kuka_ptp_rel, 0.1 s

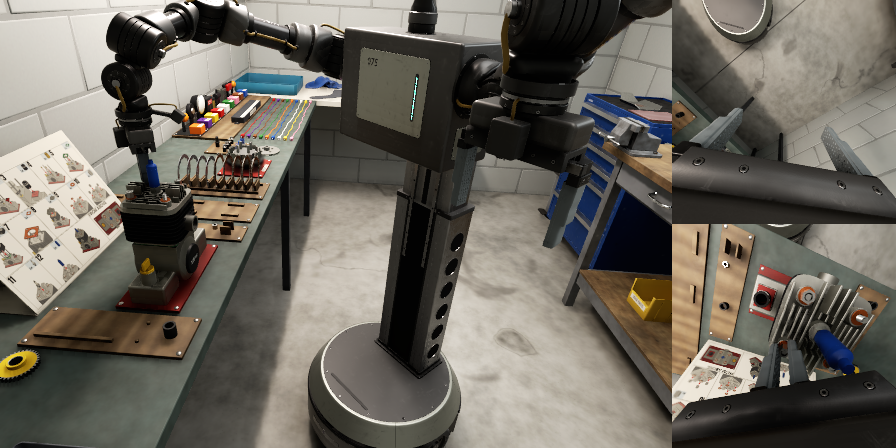R joints 108 17 -118 67 -76 25 148, 637 -232 1063, 0 0 -100, 16 99 0, 12. L joints -20 135 20 103 -72 39 126, 439 485 1226, 0 0 -100, 0 100 0, 110. Torso joints 795. Base. Camera 866 689 1442, -57 -66 -49, -77 63 5

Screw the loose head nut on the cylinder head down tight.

R: PTP_REL {A1 -0.01, A2 -0.42, A3 -0.30, A4 -0.60, A5 -0.24, A6 0.44, A7 -0.53}
R: GRIP(26.9)
